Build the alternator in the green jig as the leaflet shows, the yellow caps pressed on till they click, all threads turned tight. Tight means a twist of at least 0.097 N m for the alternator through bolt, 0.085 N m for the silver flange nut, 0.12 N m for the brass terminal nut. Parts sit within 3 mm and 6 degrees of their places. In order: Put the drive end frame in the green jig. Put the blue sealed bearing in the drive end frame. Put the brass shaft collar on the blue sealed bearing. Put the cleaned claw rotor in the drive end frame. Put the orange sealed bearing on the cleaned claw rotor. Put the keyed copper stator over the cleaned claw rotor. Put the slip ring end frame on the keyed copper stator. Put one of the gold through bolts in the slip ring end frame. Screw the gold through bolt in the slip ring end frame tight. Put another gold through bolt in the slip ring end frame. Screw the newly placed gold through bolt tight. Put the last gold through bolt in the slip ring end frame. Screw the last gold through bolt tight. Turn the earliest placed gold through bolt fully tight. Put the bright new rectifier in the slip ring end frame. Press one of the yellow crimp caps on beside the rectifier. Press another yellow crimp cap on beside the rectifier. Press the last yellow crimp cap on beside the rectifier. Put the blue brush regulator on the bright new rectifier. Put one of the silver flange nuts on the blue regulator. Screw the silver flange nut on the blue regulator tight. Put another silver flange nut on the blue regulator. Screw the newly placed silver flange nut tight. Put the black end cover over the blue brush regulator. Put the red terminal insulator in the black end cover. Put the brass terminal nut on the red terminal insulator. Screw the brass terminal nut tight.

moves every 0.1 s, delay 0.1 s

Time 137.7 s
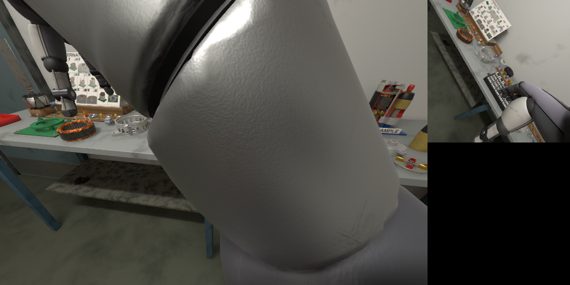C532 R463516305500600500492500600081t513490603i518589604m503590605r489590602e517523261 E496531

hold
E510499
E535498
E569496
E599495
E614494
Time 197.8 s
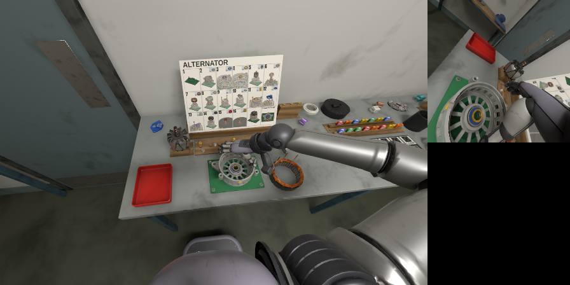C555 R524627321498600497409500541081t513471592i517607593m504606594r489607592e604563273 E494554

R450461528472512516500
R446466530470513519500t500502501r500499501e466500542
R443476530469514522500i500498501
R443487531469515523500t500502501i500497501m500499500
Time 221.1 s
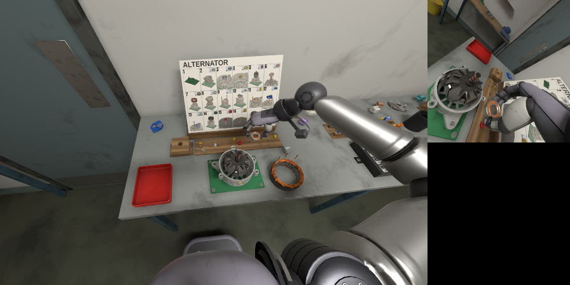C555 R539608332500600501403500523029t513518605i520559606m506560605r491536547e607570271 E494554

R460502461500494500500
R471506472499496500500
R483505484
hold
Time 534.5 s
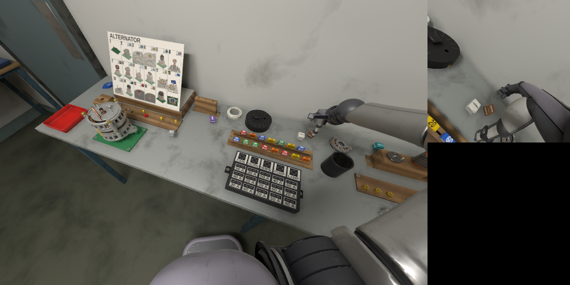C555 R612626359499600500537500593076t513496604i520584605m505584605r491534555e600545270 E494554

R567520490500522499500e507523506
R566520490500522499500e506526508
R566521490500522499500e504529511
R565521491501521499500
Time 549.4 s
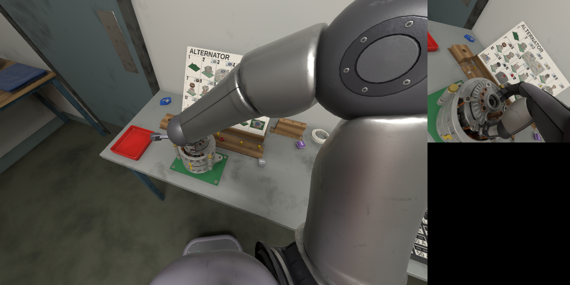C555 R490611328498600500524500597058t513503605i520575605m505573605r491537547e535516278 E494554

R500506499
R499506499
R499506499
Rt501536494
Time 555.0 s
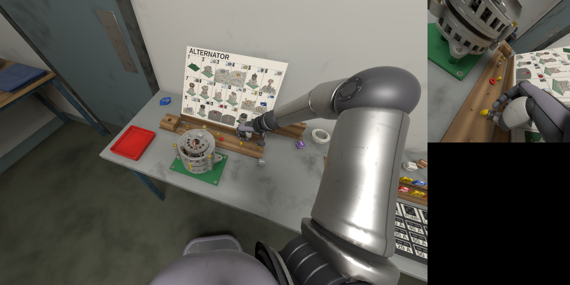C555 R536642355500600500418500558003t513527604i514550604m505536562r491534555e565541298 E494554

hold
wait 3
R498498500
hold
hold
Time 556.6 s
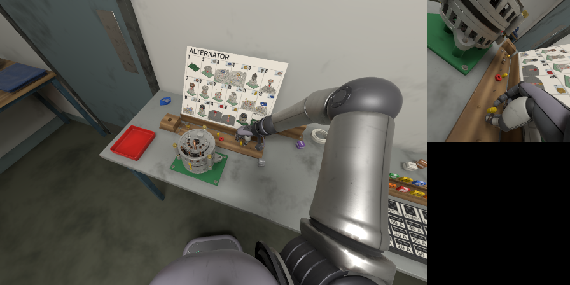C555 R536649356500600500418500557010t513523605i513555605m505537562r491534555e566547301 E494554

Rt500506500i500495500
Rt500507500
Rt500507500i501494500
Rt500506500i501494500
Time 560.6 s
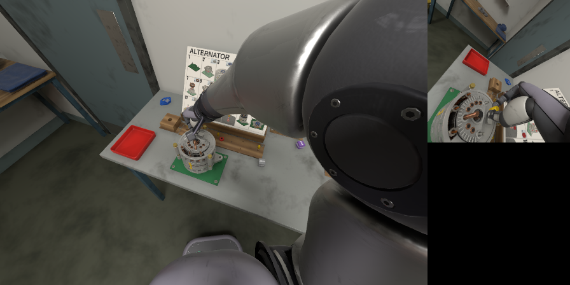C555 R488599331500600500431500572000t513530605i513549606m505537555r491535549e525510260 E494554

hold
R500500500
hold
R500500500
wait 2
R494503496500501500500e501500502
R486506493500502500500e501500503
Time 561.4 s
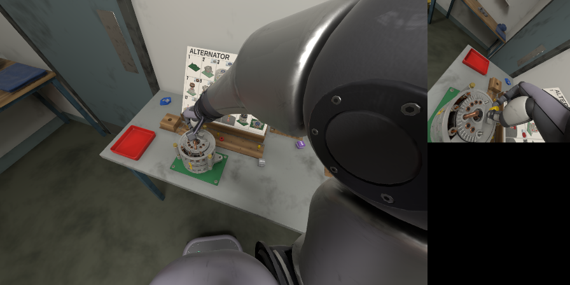C555 R488599331500600500431500572000t513530605i513549606m505537556r491535550e525510260 E494554

R476511488500503500500e499501504
R470514485500504500500e493503504
R471517485e491505505
R476518487500503500500e492505508
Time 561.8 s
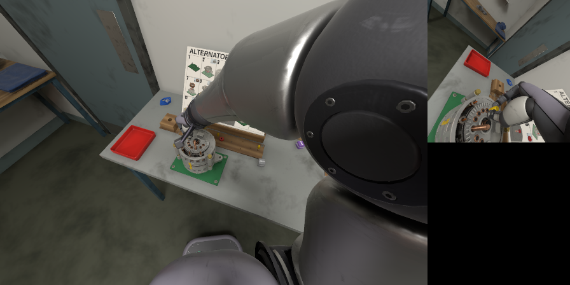C555 R481603327500600500433500574000t513530605i513549606m505537556r491535550e524510261 E494554

R485513492e495504508
R492507496e498502505
Re500501502
hold
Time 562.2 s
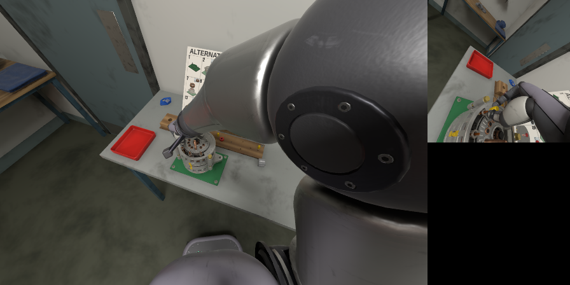C555 R476607325500600500435500576000t513530605i513549606m505537556r491535550e522512263 E494554

hold
hold
R500500500
R500501499501500502500
R500502499502500503500
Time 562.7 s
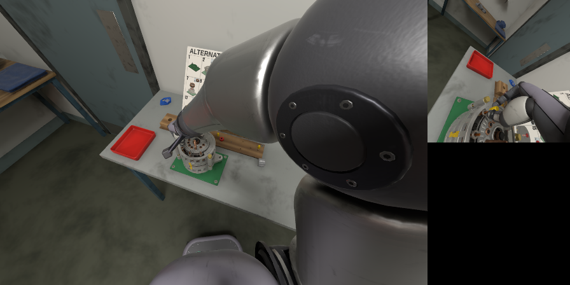C555 R476607325500600500435500576000t513530605i513549606m505537556r491535550e522512264 E494554

R501503499503500504500
R501503499
R501504499
R500505499
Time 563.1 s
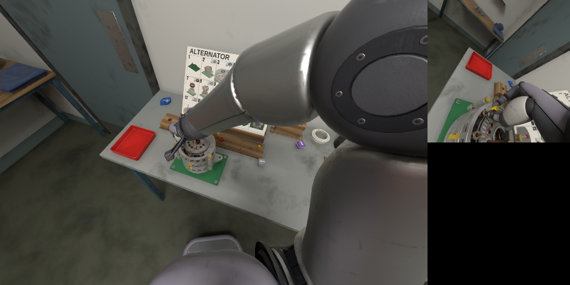C555 R476608325496600502435496576000t513530605i513549606m505537556r491535550e531512270 E494554

R499505499
R499505500
R499505500
R499506500
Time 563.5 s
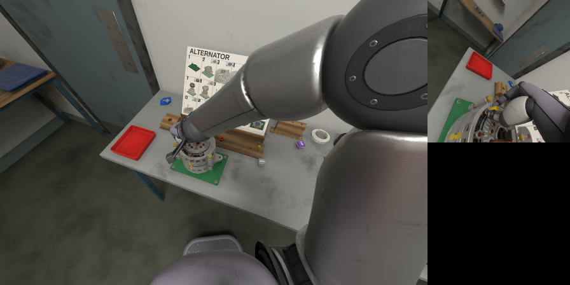C555 R476609325496600503435495576000t513530605i513549606m505537556r491535550e533513273 E494554

R499506499
R499505499
hold
hold
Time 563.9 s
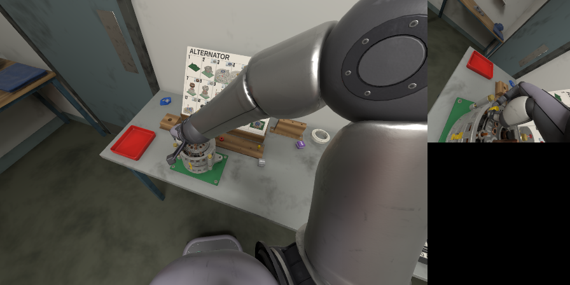C555 R476611325496600503435495576000t513530605i513549606m505537556r491535550e535515276 E494554

Ri501494498m500500501
Rt501506498i501492497
Rt501507498m500500499r500500499
Rt501506499i501493498
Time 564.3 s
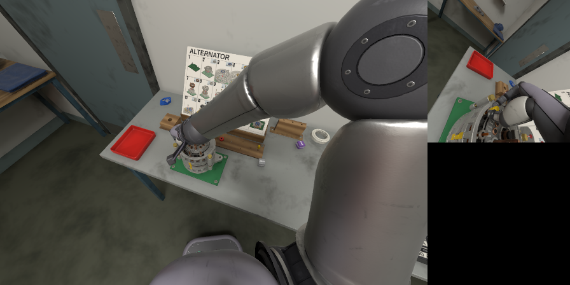C555 R476612325496600503435495576000t513530605i513549606m505537557r491535550e535515276 E494554

Rt500502500i500498500m500500499
Rt500499500i500501500m500500501r500500501
Rt500498500i500502500r500500501
R500500500t500496500i500503500
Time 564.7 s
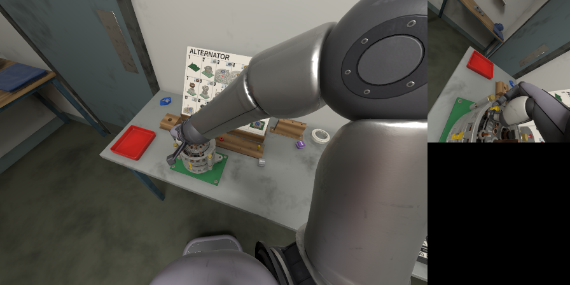C555 R476612325496600503435495576001t513529605i513550606m505537556r491535550e535515276 E494554

Rt500495500i499505500
Rm500500502r500499502
Rm500499503r500499504
Ri500501500m500499504
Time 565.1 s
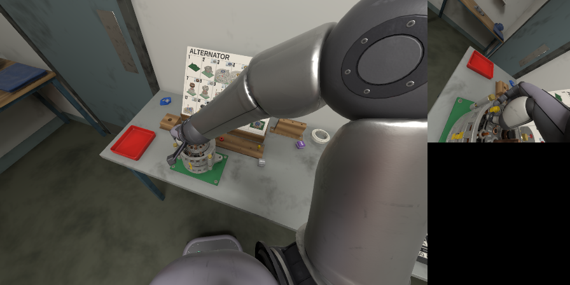C555 R476612324496600503435495576008t512525605i513554606m505537557r491535551e535515276 E494554

Rr500499503
R499498500i500499500m500500502
R499492500
R500486500m500501501
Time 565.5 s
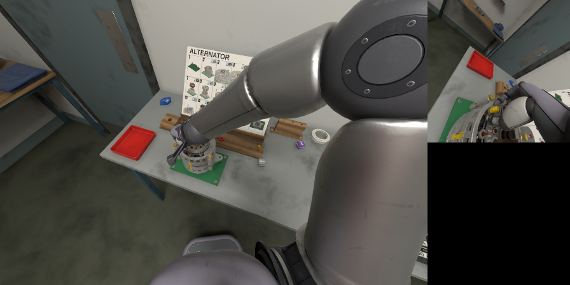C555 R476612325496600503435495576009t512524605i513555606m505536561r491534555e535515276 E494554

R500485500499500498500t500501500
R499488502497500496500m500500501
R499492502
R499495502498500497500
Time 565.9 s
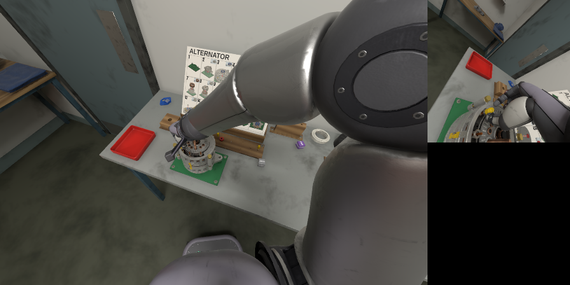C555 R476608325498600502435497576008t513525605i513554606m505537562r491533555e528512268 E494554

hold
Rt500506500i501494500
Ri501493500
Rt500506500i501493500
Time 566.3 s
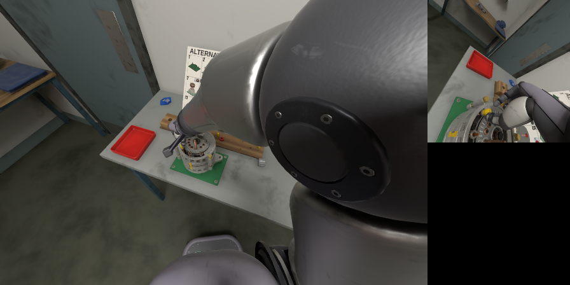C555 R476607325500600500435500576006t513526605i513553606m505536563r491533555e521512263 E494554

Rt500506499i501493499
R499501499t500506499i501494499
R499503500t500504499i500496499
R499505500t501505498i501495498m500500499
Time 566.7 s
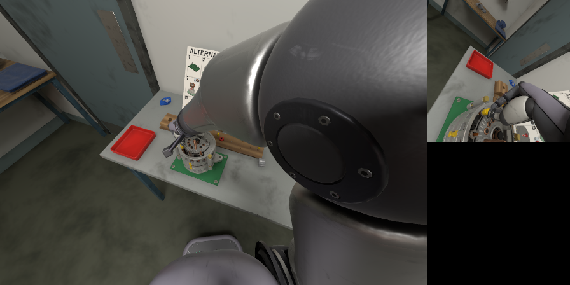C555 R476607325500600500435500576000t513533604i514544605m505536563r491533555e521512263 E494554

R500507500t501509497i502490497m500500497r500500498
R500508500t501504499i501496499
Rt501507498i501492497m500500497r500500497
Rt501510497i501489496m500500497
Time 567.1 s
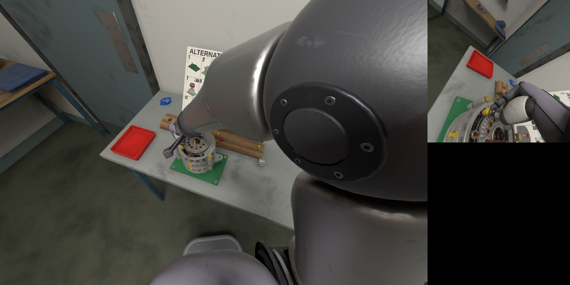C555 R476608326500600500435500576000t513535604i515543606m506536560r491533554e522512265 E494554

Rr500500498
Rt501509498i501492497m500500497r500500498
R500506500t502511497i502490496r500500498
Rt502510497i502491497m500500497r500501498
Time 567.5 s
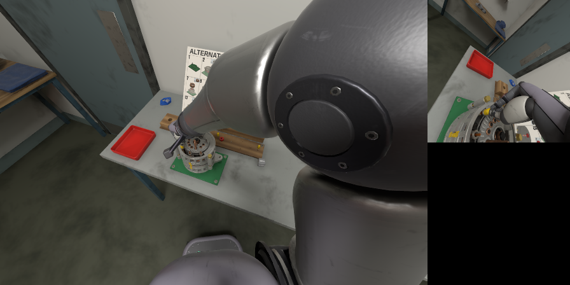C555 R476608326500600500435500576000t512535604i514542605m506537557r491533551e522512266 E494554

R500504500t501504499i500498499m500501499r500501499
R500499500t501503500m500500502r500501502
R500493501t501508498i500494498m500500504
R500487501t501507498e493497484
R500484500t501505498i500497499r500500502e495496485
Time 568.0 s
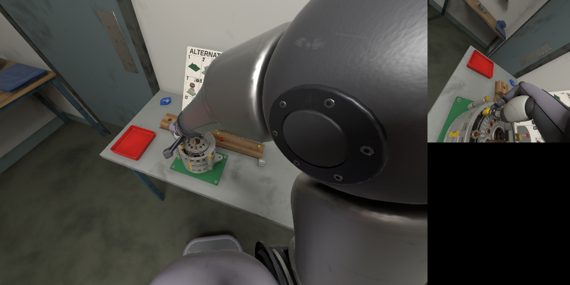C555 R476607325500600500434500576000t512535605i514542605m506537557r491534551e521512264 E494554

Rt501506498i500496499m500500502e498497490
Rt502508498i501494498m500500501
Rt502510497i502492497m500500499r500500499
Rm500500498r500500498
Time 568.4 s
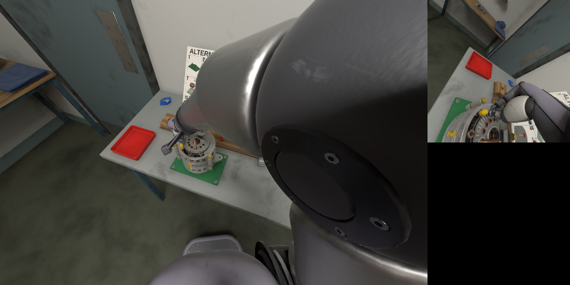C555 R476604325500600500434500576000t512535605i514543605m506537560r491534553e520511260 E494554

Rt502507498i501493498
Rt501509497i500491497m500500499
Rt501504498i500496498
Rt501503499i500497499m500500501r500500501
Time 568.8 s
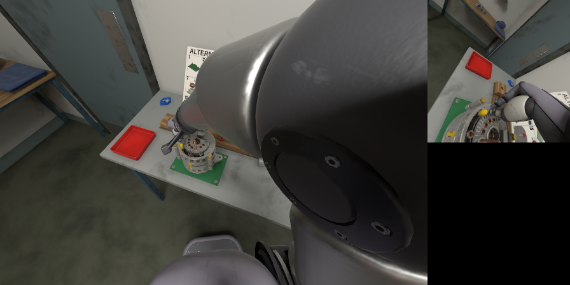C555 R476604325500600500434500576000t511536605i514543606m506537558r491534551e520511260 E494554

hold
Rt501504499m500500502r500500502
Rm500500502
Rt501504498
hold
Ri501498499
Rt501506498i501497499m500500499
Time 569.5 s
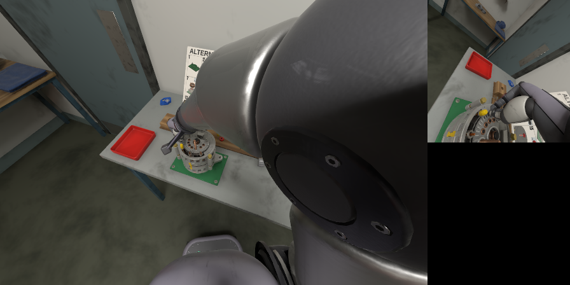C555 R476604325500600500434500576000t511534604i514542605m506537560r491534553e520511260 E494554

Rm500500498r500500499
Rt501504499i500499500
R496500500501499500500m499500500
R491500501502496501500t501505498i500498499m500500501
R483501501504492501500t501505498m500501500
R475501502505489502500m500500499r500500499
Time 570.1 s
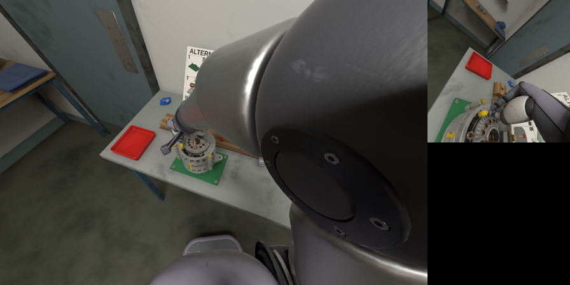C555 R475604325500600501434500575000t512534604i515543606m505537559r491534552e520511260 E494554

R468500503507487502500e508506523
R462498504509485503500m500500499e510509528
R458496506510484504500
R456493509512484505500e518515540
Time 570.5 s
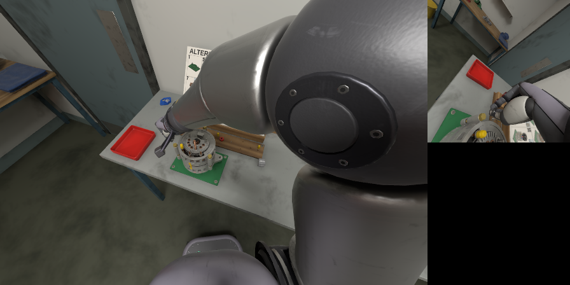C555 R466604326497600507424493565000t512535604i515543605m505537558r491534551e523513267 E494554

R457489512513485505500i501497499e521520544
R460485517513487504500e525525548
R467483522513489503500e527530549
R476482528512492501500e528536549
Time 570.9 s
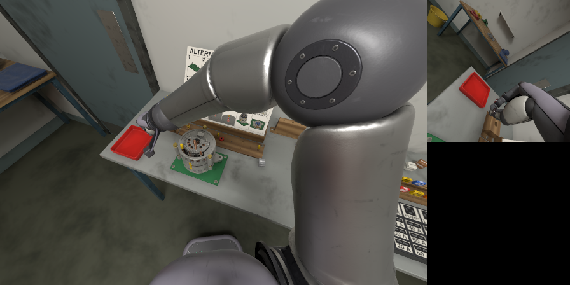C555 R452601330490597520415481549000t512535604i515544606m505537558r491534551e528518280 E494554

R487483535511494499500e530542547
R500486542508497497500e530547544
R514492547505498494500e531550540
R528501550501498491500e532553535
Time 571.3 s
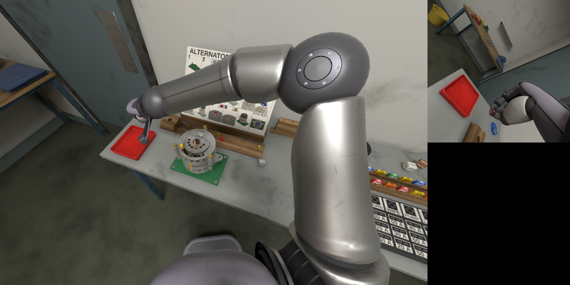C555 R446595341488595530412476540000t512535604i516544606m505537558r491534551e537531295 E494554

R541510550497497489500e532556530
R551520548494496489500e533557524
R560528543491494489500e533557518
R566535537489491490500e531555513
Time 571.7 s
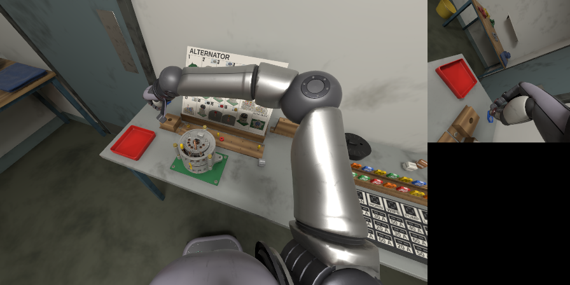C555 R457597357497596529409486539000t512535604i516544606m505537558r491534551e547548306 E494554

R569540530488489492500e531553507
R569543522488488494500e529550503
R567544515488487496500e527547499
R564542509489487498500t500503499e524542496
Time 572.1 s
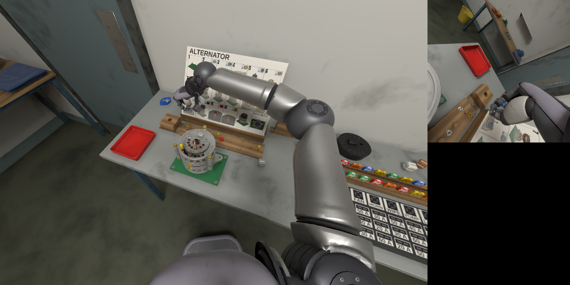C555 R479610368504599516405499530000t512535604i516544606m505537558r491534551e557566309 E494554

R559539504490488500500e522535494
R552535500492489502500e520529493
R544529498494490503500t501503499e517523493
R535523497495492503500e512520494
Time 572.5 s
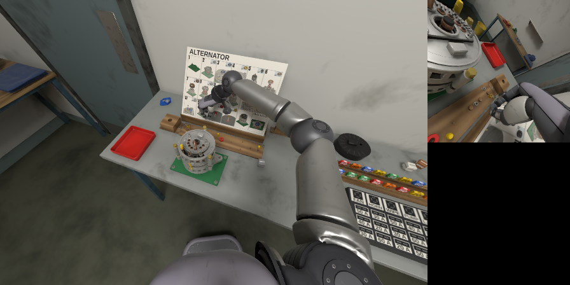C555 R499623370503600505401503517000t511535604i516544606m505537558r491534551e565579307 E494554

R525517497497494502500
R515510497
hold
hold
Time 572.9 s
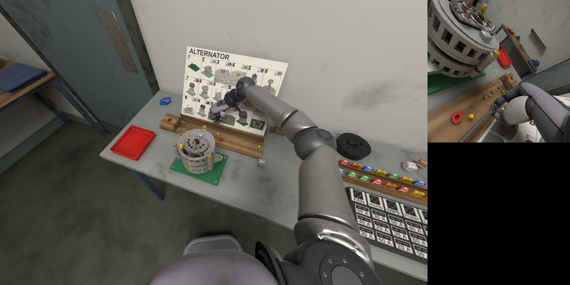C555 R508630369500600500400500509000t512535604i516544606m505537558r491534551e568584306 E494554

R499499498500500500500
hold
R499499499
hold
R499507499t500501499i500499499
R499519499t500494500i499505501m500499502r500500502
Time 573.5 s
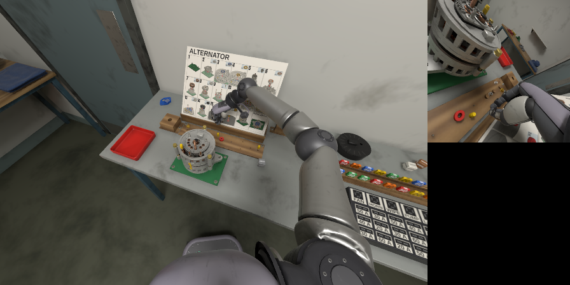C555 R509630369500600500400500509000t512535604i516544606m505537558r491534551e569584305 E494554

R499531499t500487500i498512501m500499504r500499504
R499536499t500486501i498514501m500500504
R499529499t500490501i498510500
R499517499t500496500i499504499
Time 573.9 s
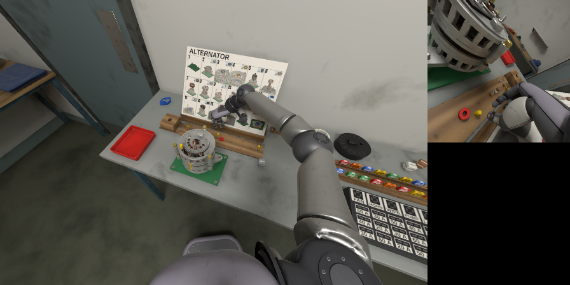C555 R509638369500600500400500509007t512525604i514553606m505536561r491534554e568587305 E494554

R499507499500500500500t501500500
hold
hold
hold
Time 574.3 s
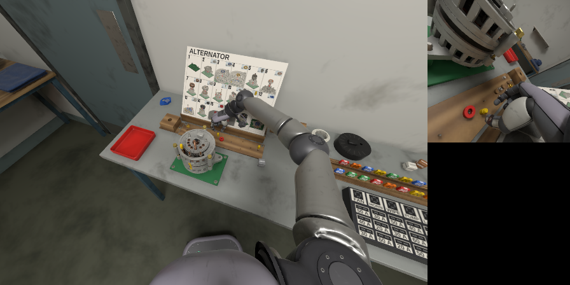C555 R509643369500600500400500509012t512522604i513557605m505537562r491533555e567589305 E494554

Rt500501500
Ri499500500
R499498498
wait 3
R498508499
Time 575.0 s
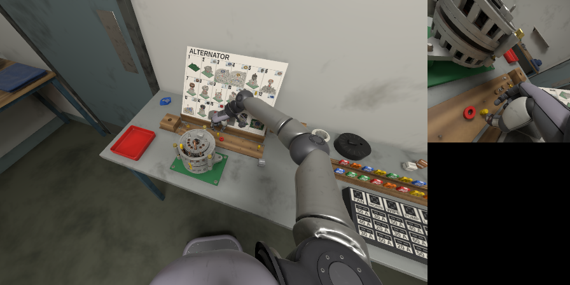C555 R509643369500600500400500508011t512523604i512557605m505537562r491533555e567589305 E494554

R498517498
R498522498
R498519498
R498512499
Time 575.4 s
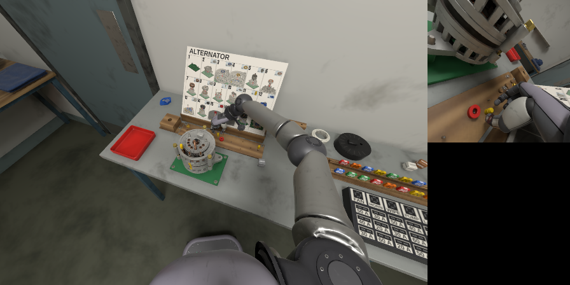C555 R509648369500600500400500508011t512523604i512557605m505537562r491533555e566591305 E494554

hold
hold
Rt500503500i500497500
Rt500504500
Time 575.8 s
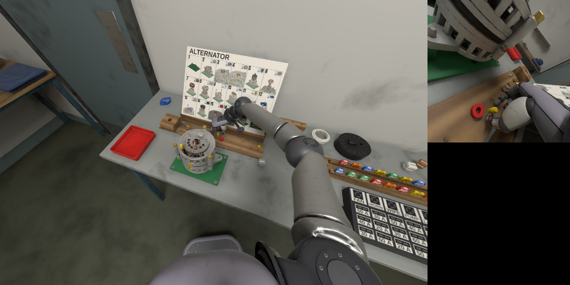C555 R509650369500600500400500509011t512523604i512557605m505537562r491533555e565592305 E494554

Ri500496500
Rt500504500i500496500
Rt500503500i501496500
Rt500503500i501496500
